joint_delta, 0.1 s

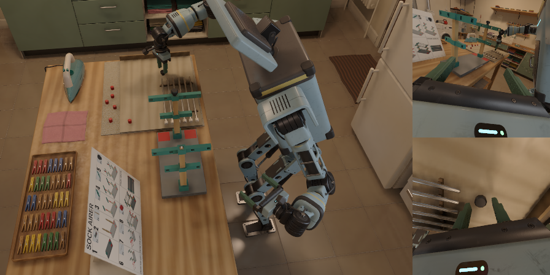R joints 126 64 -120 86 -83 69 -9, 510 -471 50, 0 1 -100, 48 -88 0, 47. L joints -6 17 69 118 -46 100 -64, 214 422 186, 56 -83 -1, -83 -56 0, 110. Torso joints 419. Base. Camera 519 1189 1384, -10 -65 -76, -99 13 2

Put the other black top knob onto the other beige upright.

R481496494500488474503500 L500502502502503498503500 T498 B500500500
